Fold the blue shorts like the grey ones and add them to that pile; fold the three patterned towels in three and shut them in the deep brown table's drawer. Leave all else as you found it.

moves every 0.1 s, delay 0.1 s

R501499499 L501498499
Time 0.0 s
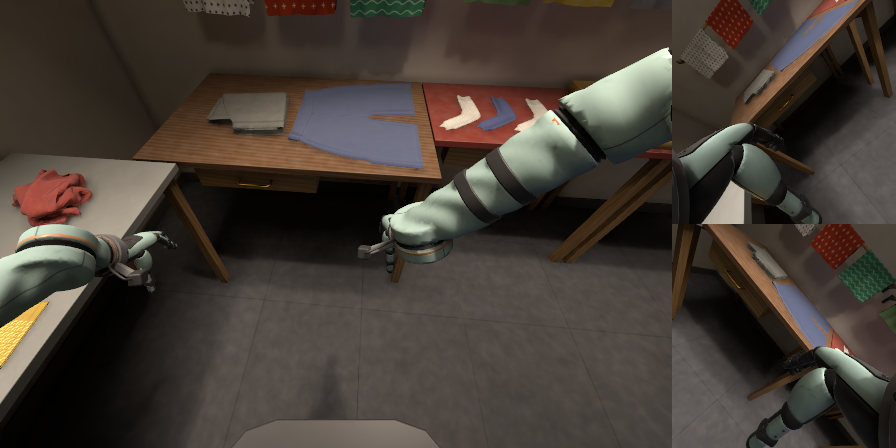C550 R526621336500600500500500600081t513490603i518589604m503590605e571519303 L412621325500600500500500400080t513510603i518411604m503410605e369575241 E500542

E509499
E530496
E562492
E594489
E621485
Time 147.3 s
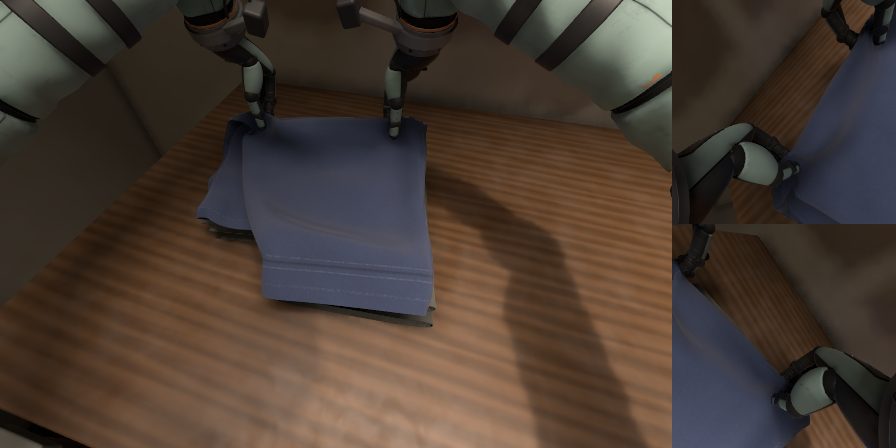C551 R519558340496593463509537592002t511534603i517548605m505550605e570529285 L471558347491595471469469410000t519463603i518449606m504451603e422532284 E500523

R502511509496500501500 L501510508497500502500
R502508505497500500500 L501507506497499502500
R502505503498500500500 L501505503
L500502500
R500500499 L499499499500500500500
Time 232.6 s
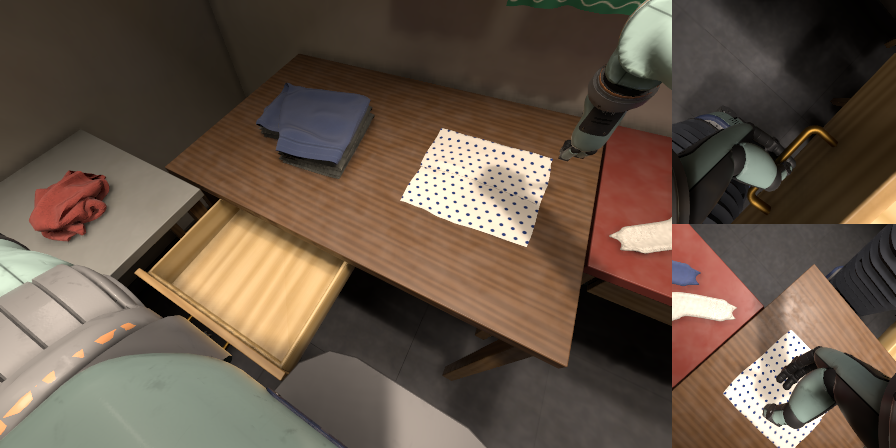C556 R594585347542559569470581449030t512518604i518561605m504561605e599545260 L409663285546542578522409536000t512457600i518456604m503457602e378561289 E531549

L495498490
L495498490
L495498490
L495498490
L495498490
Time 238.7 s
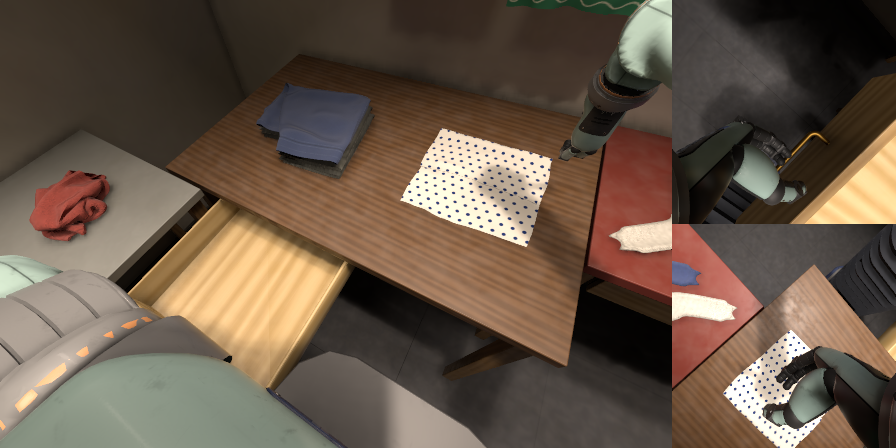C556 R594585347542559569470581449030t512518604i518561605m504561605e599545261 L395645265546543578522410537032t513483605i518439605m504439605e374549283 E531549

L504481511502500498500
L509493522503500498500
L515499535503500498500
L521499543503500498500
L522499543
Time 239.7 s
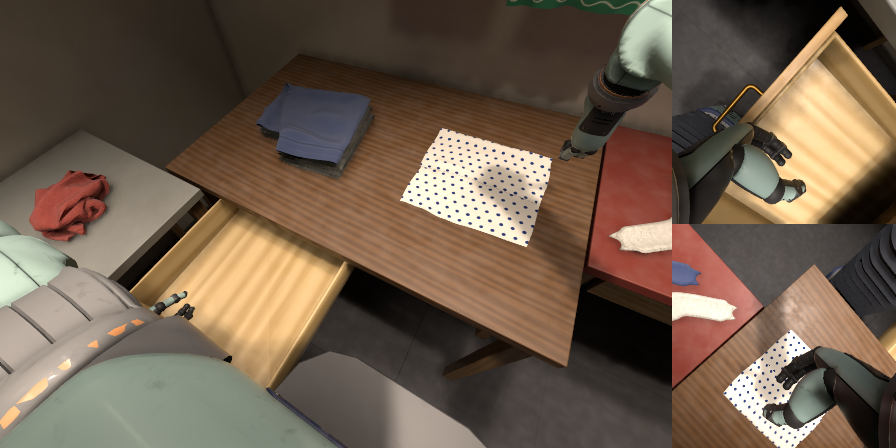C556 R594585347542559569470581449030t512518604i518561605m504561605e599545261 L410636298547538580519407532030t513482605i518439605m504440605e383533297 E531549

L522497536
L522497535
L522497533
L522496532
L522496531
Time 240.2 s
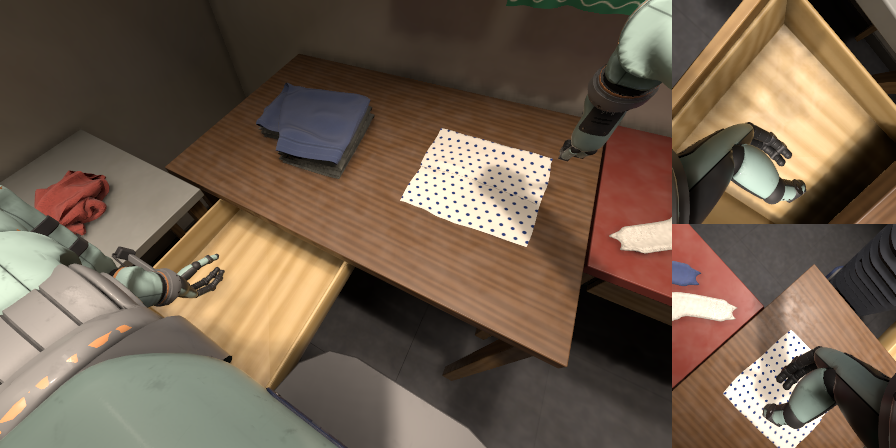C556 R594585347542559569470581449030t512518604i518561605m504561605e599545260 L422636318547538580519407532030t513482605i518440605m504440605e386529300 E531549

L523495529499500501500t500501500i500499500m500498500
L526490526497500502500
L529485523496500502500t500502500i500498500m500498500
L532481520496500503500
L535478518495500503500t500502500i500498500m500499500
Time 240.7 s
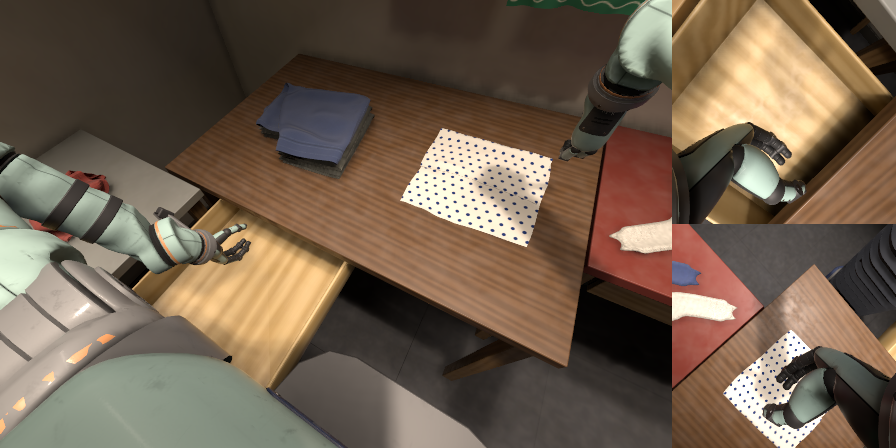C556 R594585347542559569470581449030t512518604i518561605m504561605e599545260 L436632335546542578521409536032t513483605i518438605m504438605e388529302 E531549

L535480516495500503500m500499500
L534483516496500502500m500499500
L534484516497500502500t500501500e505522514
L535485515498500501500t500501500i500499500m500499500e510523518
L536485514498500501500e512527519
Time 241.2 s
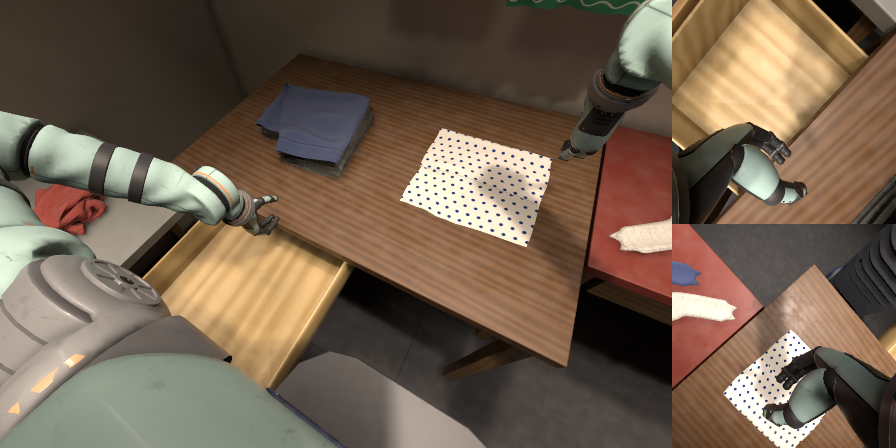C556 R594586347542559569470581449030t512518604i518561605m504561605e599545260 L455623345544550575526413543035t513485605i518437605m504437605e389535307 E531549

L536486514498500501500t500501500m500499500e515528520
L537486514497500501500
L538486513498500502500t500501500i500499500m500499500
L539487512498500502500t500501500
L538487511498500501500t500501500m500499500
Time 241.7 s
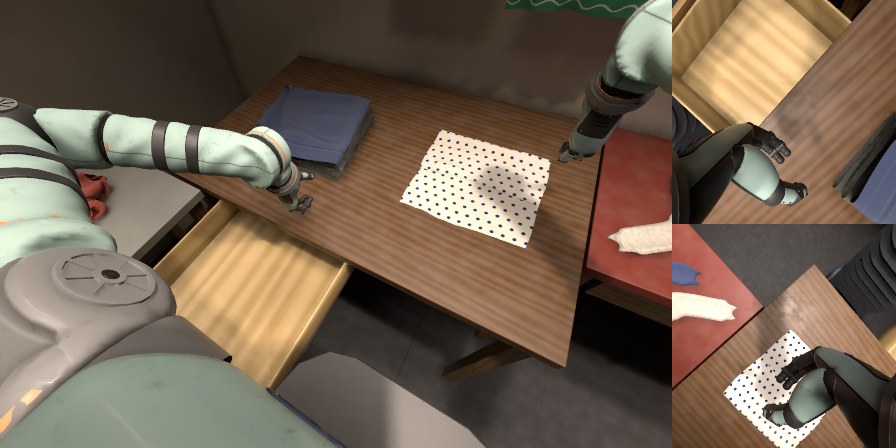C556 R594586347542559569470581449030t512518604i518561605m504561605e599545261 L475617354543555572529416547037t512486605i518436605m504436605e399550319 E531549

L535488509499500501500
L530490507499500501500
L523493505499500500500
L516494503
L508496501500500500500
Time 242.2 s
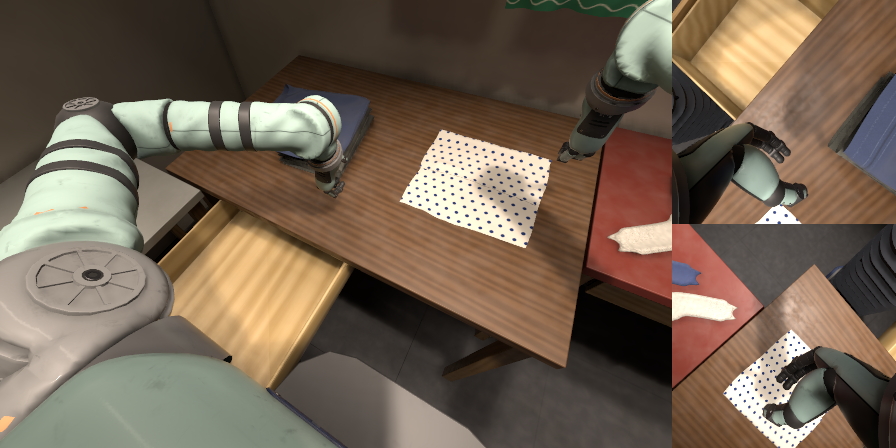C556 R594586347542559569470581449030t512518604i518561605m504561605e599545260 L493612359542558570530419550039t512486605i518435605m504435605e414557328 E531549

hold
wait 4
L500498498
hold
hold
hold
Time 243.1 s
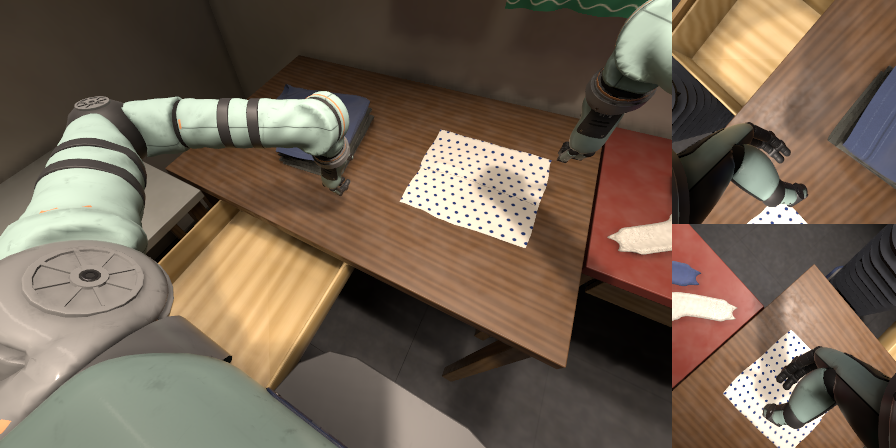C556 R594586347542559569470581449030t512518604i518561605m504561605e599545260 L495611359542559570530419550039t512486605i518435605m504435605e416557329 E531549

R500500498501503502500 L502499499499497499500
R499502498502507503500 L505499499498493497500t500501500i500499500
R498505499504511505500 L508499499497489494500
R497507499505513507500t500499500i500501500m500501500 L511499499496486493500
R497507498505515508500 L512499500496485493500
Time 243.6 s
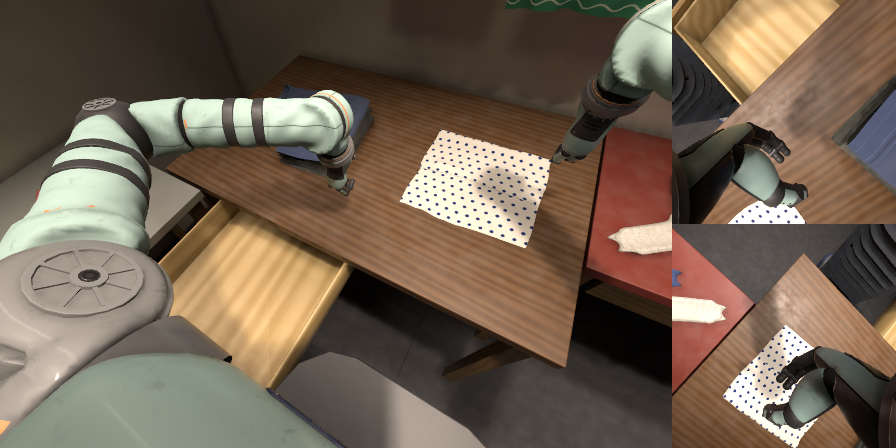C556 R593588347547559566459580457030t512518604i518561605m504561605e599546260 L497612360536559572518420557040t512487605i518434605m504435605e417558330 E531549

R498506499505515508500 L512499500496485492500
R498506500505515508500 L513499500495484492500
R497506500504516508500 L512498500495484492500
R497506500505515508500 L512498500496485492500
R498506500505515508500t501499500 L513499501496485492500
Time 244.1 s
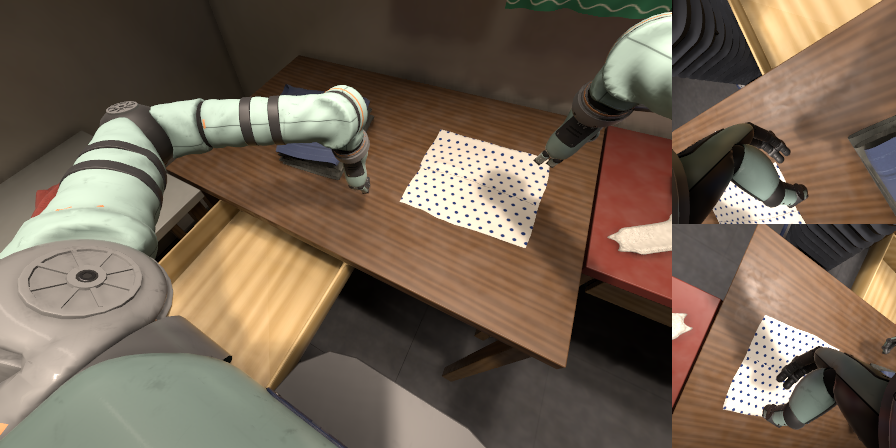C556 R592593347556562555437575480031t512518604i518561605m504562605e599549260 L504612360522561576488425565040t512487605i518434605m504435605e422561332 E531549

R498506500505515508500 L513499501496485492500
R498506500505515508500i500501500m500501500 L513498501496485492500m500499500
R498505500505515508500t500499500 L513498501495485492500
R498505501505515507500 L513499502495485492500
R498505501505515507500 L513499502496485492500
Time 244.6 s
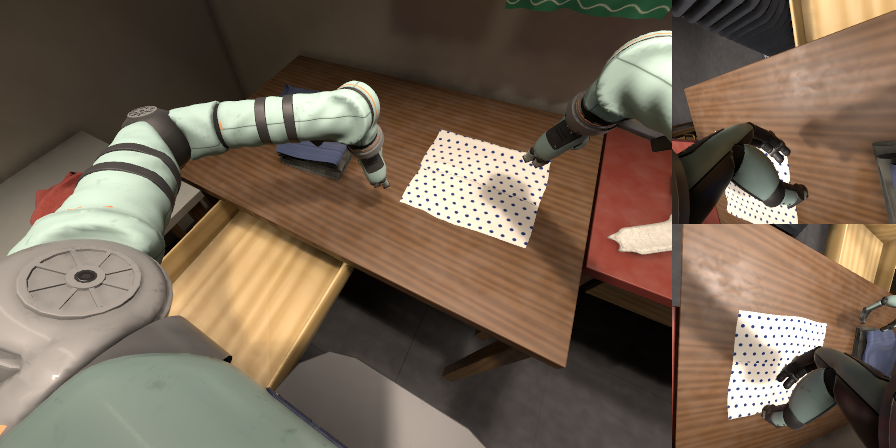C556 R591597348561566544425565507033t513517604i518562605m504562605e600552259 L510613362509566575458435563040t512487605i518434605m504434605e427564333 E531549

R499505501505515508500t500499500 L513498502496485492500
R499505501505515508500 L513498502496485492500
R499505501505516508500i500501500m500501500 L513499503496484492500
R499505502505515508500 L513499503496485492500
R499505502505515508500 L512498503496485492500
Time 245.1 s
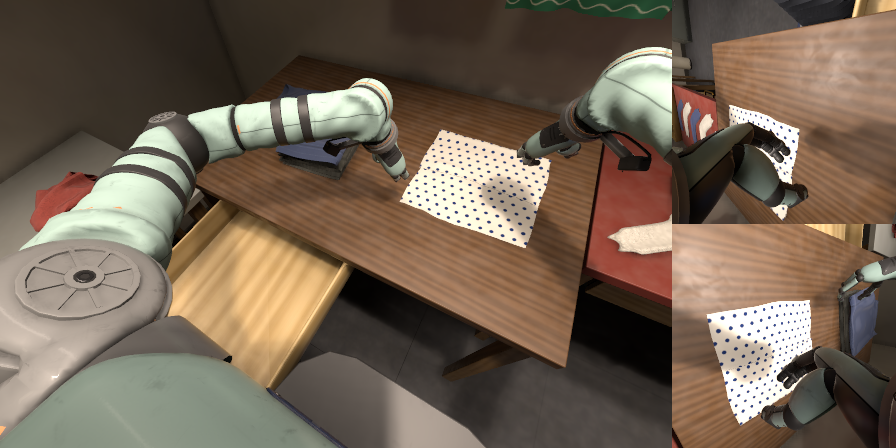C556 R590601349562572531422552536034t513516604i518563605m504563605e600555259 L517613364498572570432448551040t512487605i518434605m504434605e433567333 E531549

R500504501505515507500 L512498503496485492500
R500504501505515507500t500499500 L513499504495485492500
R501504502505515508500 L513499504495485492500
R501504502505515508500 L512499504496485492500
R501504501505516508500 L512499504496485492500
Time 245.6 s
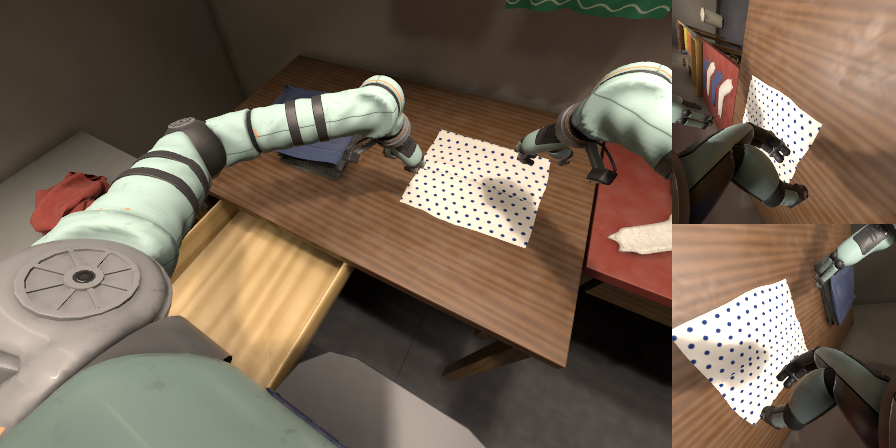C556 R590604351559578520430536562036t513515604i518563605m504563605e599558258 L524613367490579561412464532040t512487605i518434605m504434605e438570334 E531549

R502504501505516508500t500499500i500501500m500501500e499502501 L512499505496484492500
R502504502505515507500e499502501 L511499505496484492500
R502503502505515507500 L512499505496485492500
R502504502505515508500 L512499506496485492500
R502504502505515508500 L511499505496485492500
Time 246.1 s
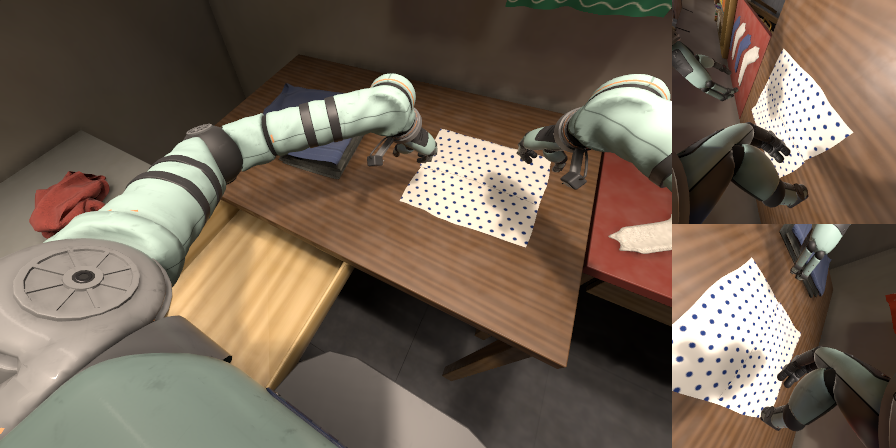C556 R591607352551585511448520583037t513515604i518564605m504564605e599559258 L531614370485586549402480506040t512487605i518434605m504434605e443573333 E531549

R502504501505515507500 L510500505496485492500
R503503500505515507500t500499500i500501500m500501500 L510500506496485492500
R503503501505515508500 L510500506496485492500
R503504501505515508500 L510500506496485492500
R503504500505516507500 L510500506496485492500
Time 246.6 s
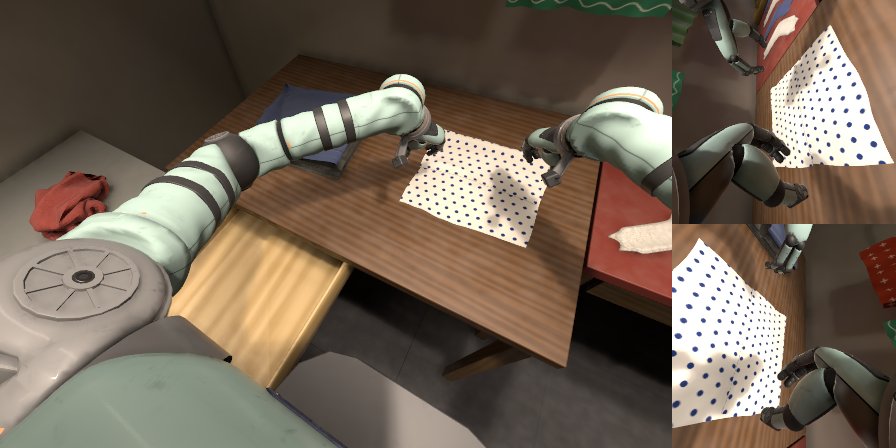C556 R592611353540592505473506596039t512514604i518565605m504565605e599562258 L536615373486592537403494478040t512487605i518434605m504434605e449576332 E531549

R504504500505516507500t500499500 L510500507496484492500
R504504500505515508500 L509500506496484492500
R504504500505515508500i500501500 L509501506496485492500
R504504500505515507500 L508501507496485492500
R505504500505515507500m500501500 L508501507496485492500
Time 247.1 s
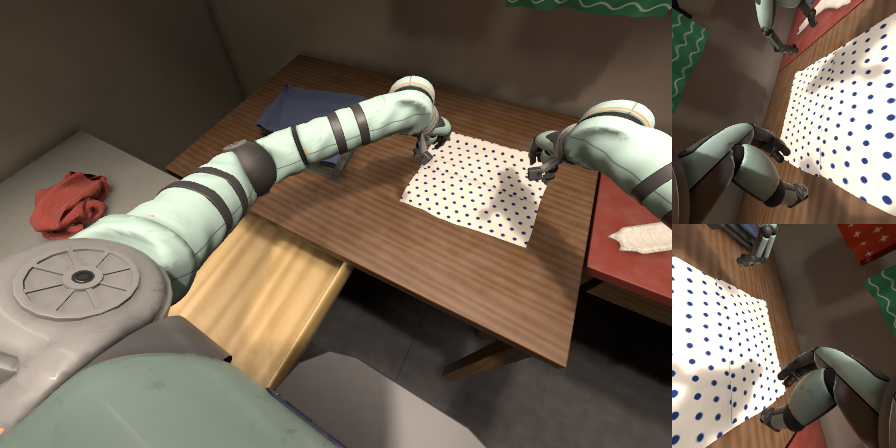C556 R594614354527596503503496600040t512513604i518565605m504565605e598566257 L542617377491596525413504450040t512487605i518434605m504434605e456579330 E531549

R505504499505516507500 L508501506496485492500
R504504499505516507500t500499500 L508501506496484492500
R504505499505515508500 L507501506496484492500
R505505498505515508500 L507501506496485493500t500501500i500499500
R505504498504514506500 L506501506497487493500
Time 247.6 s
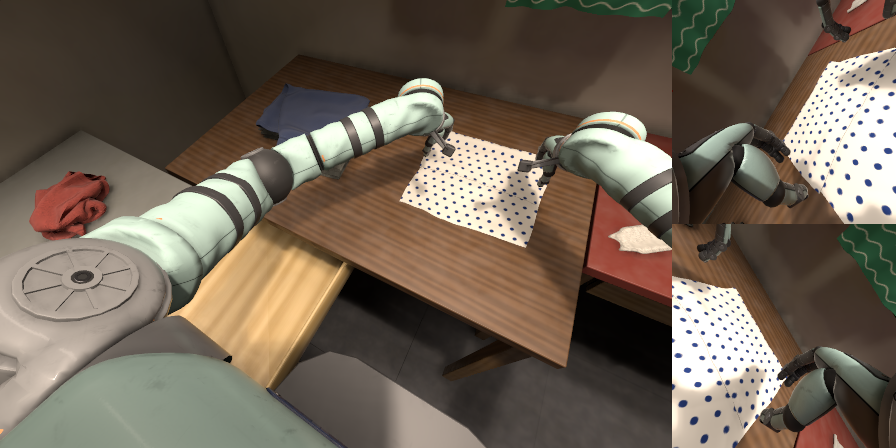C556 R596617355513599506534489594041t512513604i518566605m504566605e597570256 L547618381500599514434510426040t512487605i518434605m504434605e462582328 E531549

R504503498504512505500i500501500 L505501505498488494500
R502501498503509504500 L503501503498491496500
R501501498502506503500 L502500501498494497500
hold
hold
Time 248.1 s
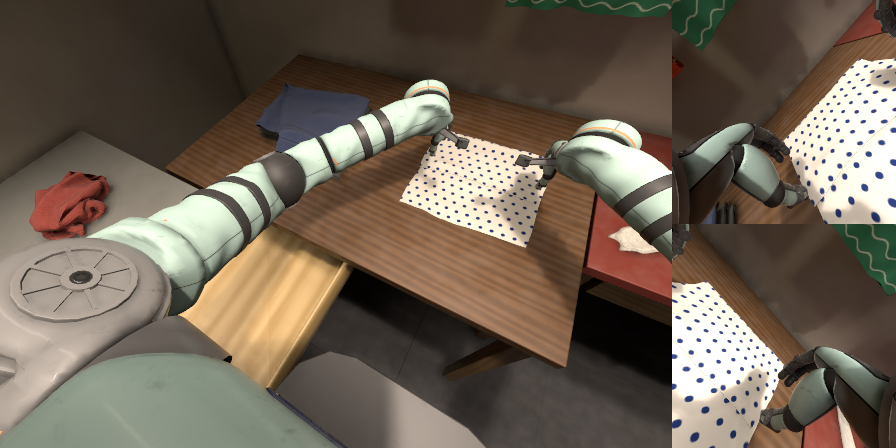C556 R598620354506599510551488585041t512512604i518567605m504566605e596572256 L549619384506599510449511415041t512488605i518433605m504434605e467583326 E531549

hold
E492499
E468495
E436489
E410484
E400482
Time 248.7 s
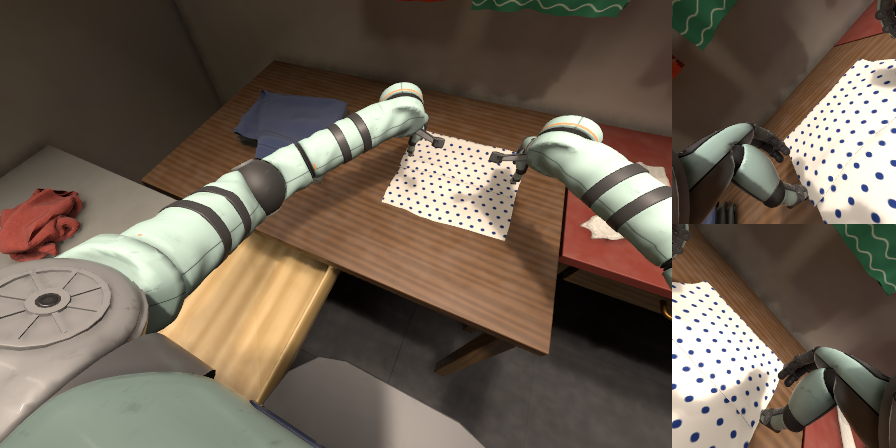C556 R583620365505599511541488591041t512512604i518567605m504566605e592573267 L531620388505599510459511410041t512488605i518433605m504434605e457583322 E525548

E411483
L500498499 E439489
hold
hold
hold
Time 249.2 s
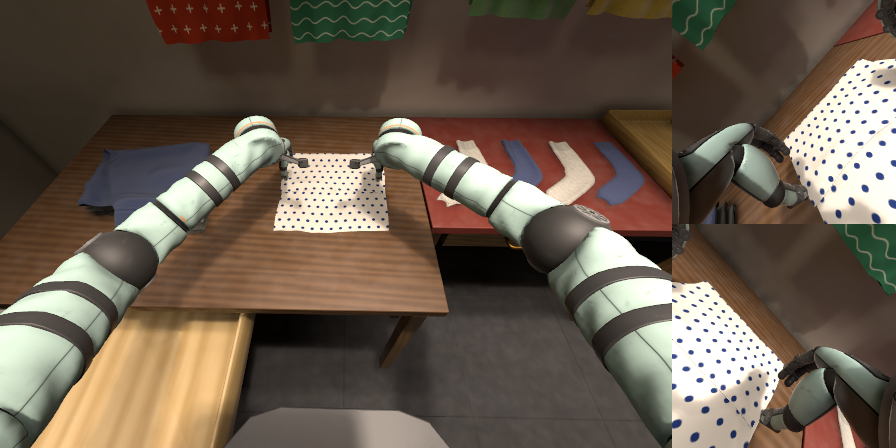C553 R522621386501599512501488599041t512512604i518567605m504566605e570574300 L465621387500599511498511401041t512488605i518433605m504434605e424584296 E501543

hold
hold
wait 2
B506500500
B517500500
B529500500
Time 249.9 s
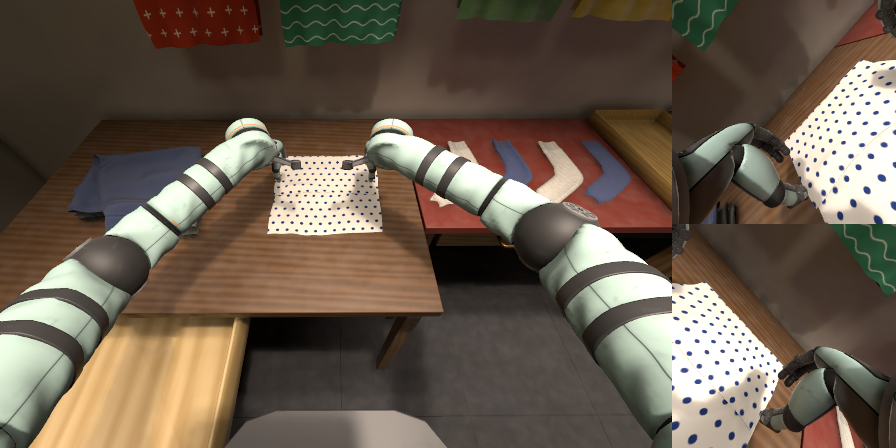C552 R520620387501599512499488599041t512512604i518567605m504566605e569574302 L463620387500599512500512401041t512488605i518433605m504434605e423584296 E500543

B540500500
B547500501
B548500501
R500496497 B545500500
B538500500
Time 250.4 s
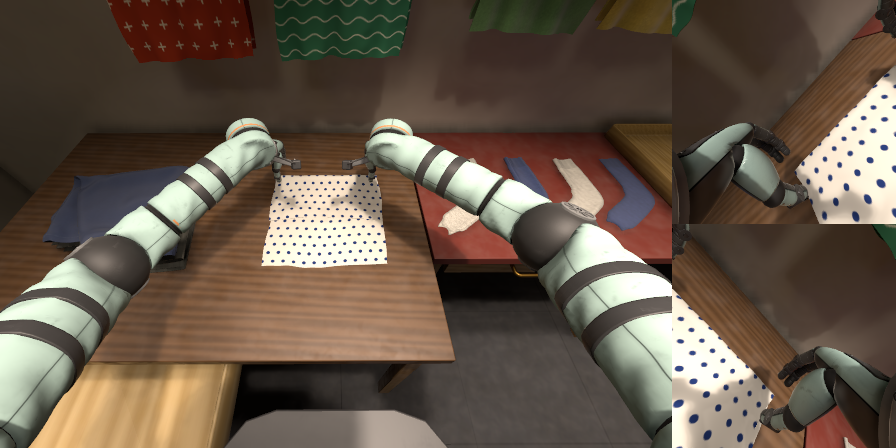C553 R520622386501599511499489599041t512512604i518567605m504566605e569574297 L463621386500599511500511401041t512488605i518433605m504434605e423583291 E500543

B527500500
B513500500
hold
hold
hold
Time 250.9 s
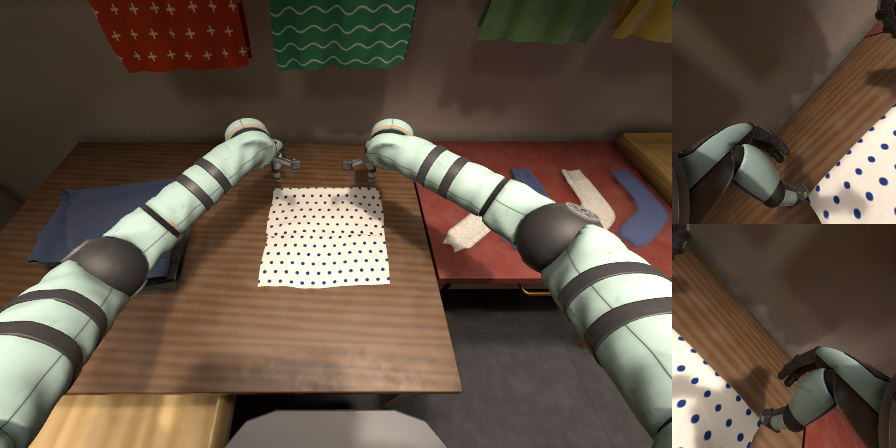C553 R520621386501599512499488599041t512512604i518567605m504566605e570574300 L463620385500599512500512401041t512488605i518433605m504434605e422584294 E500543

hold
hold
hold
hold
hold
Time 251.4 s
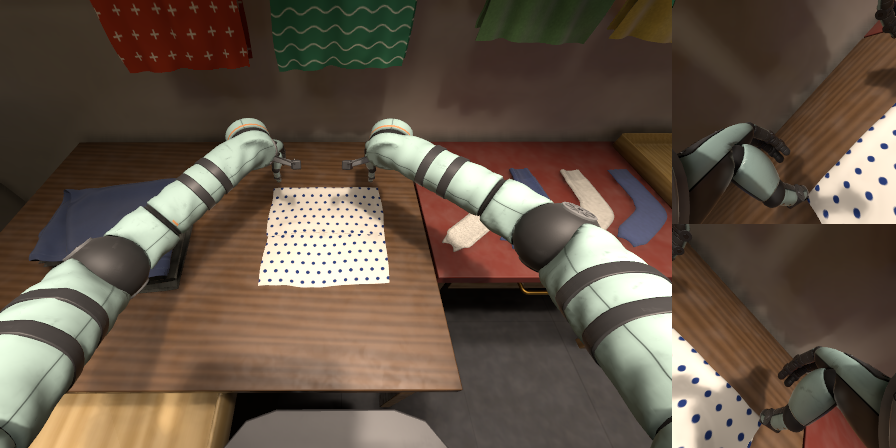C553 R520621386501599512499488599041t512512604i518567605m504566605e569574301 L463621386500599511500511401041t512488605i518433605m504434605e423584294 E500543

hold
R500502499499500500500 L500502500499500500500
R499506501498500500500t500501500 L500506501t500499500
R499510502497500500500t501505500i500497500m500498500 L500510501498500500500t501494500i499503500m500502500
R499513501497500500500t500502500i500498500 L500514501496500500500t500498500i500502500
